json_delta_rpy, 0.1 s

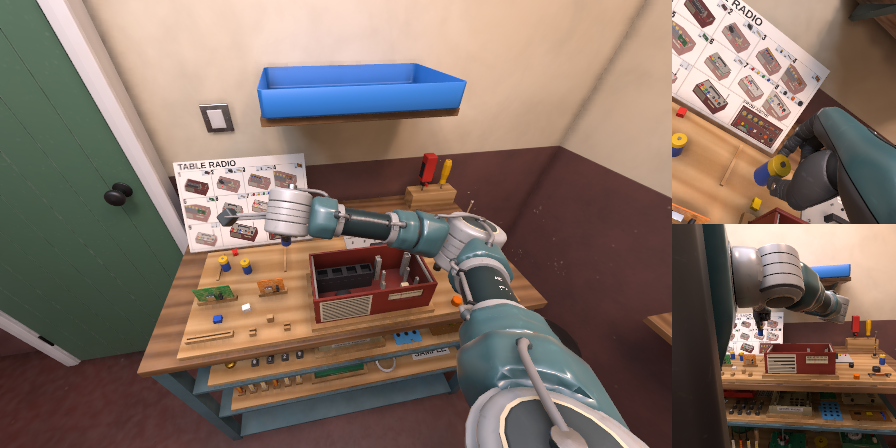R 586 -173 220, 24 -3 -97, 90 -36 23, 11, tips 15 28 124, 16 64 125, 6 44 64, -10 41 57, -22 41 51. Base. Head -31 40. Camera 127 -47 628, 66 -39 -64, -51 -86 0

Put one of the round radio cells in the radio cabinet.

{"arm": {"position": {"x": -14.1, "y": -11.2, "z": 17.1}, "rotation": {"roll": 0.3, "pitch": -0.8, "yaw": -0.5}, "grip": 0.00, "middle": {"middle_x": 0.1, "middle_y": 1.0, "middle_z": -0.6}, "ring": {"ring_x": 0.4, "ring_y": 1.8, "ring_z": -0.7}, "little": {"little_x": -0.3, "little_y": 0.9, "little_z": -0.6}}}
